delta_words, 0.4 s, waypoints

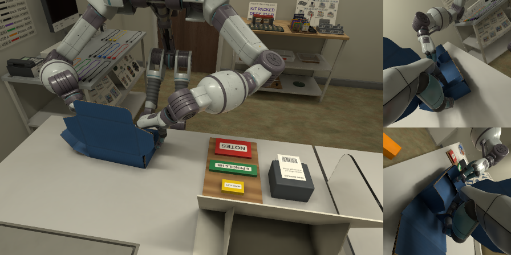R -362 643 721, -8 90 -44, 98 -1 -19, 0, tips 24 46 133, 28 64 136, 9 55 78. L -140 627 714, -9 100 1, 97 9 -23, 24, tips 22 -30 153, 21 -94 154, 8 -55 88. Base. Camera 681, 2 61 79, 100 -3 0

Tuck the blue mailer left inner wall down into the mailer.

R left 1 down 1 tipaway 0 open 1t502520489i504481486m500500500 L right 3 down 6 near 2 cw 1 close 3t500500500i501508499m500500501 B500500500
